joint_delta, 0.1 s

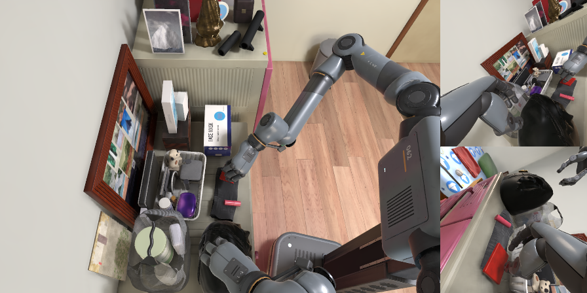R joints 50 69 -81 119 18 -18 12, 549 -76 1152, 56 4 -83, 13 98 14, 12, tips 17 27 124, 25 66 125, 6 44 75, -13 41 66. L joints 7 65 10 138 72 -73 23, 494 234 1360, 11 -18 -98, -89 42 -18, 29, tips 17 -24 123, 26 -70 124, 6 -70 124, -15 -70 121. Torso joints 924. Camera 494 361 2058, 10 -50 -86, -97 -22 2

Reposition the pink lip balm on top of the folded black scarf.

R520507499531513474507499t500500500i500499500m500500500r500500500 L502501498500499500502501t500500500i500500500m500500500r500500500
